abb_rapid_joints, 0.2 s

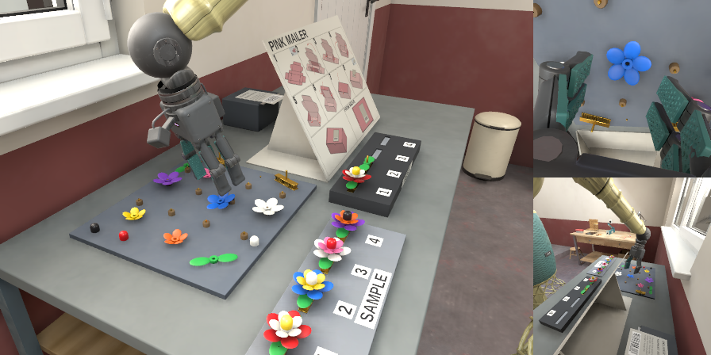R joints 130 3 26 85 -30 -70 -13, 775 -76 73, -24 -20 -95, 73 -68 -4, 68. Torso joints 525. Base. Camera 594 529 404, 13 -87 -48, -99 -16 1
MoveAbsJ [130.2,3.2,26.1,85.4,-30.0,-70.3,-13.2], vmax, fine, tool0;
g_MoveTo 67.7;
Set_torso [525.2];
Set_base [0.0,0.0,0.0];

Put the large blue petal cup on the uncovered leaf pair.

MoveAbsJ [130.1,3.0,25.9,85.4,-30.0,-70.2,-12.9], vmax, fine, tool0;
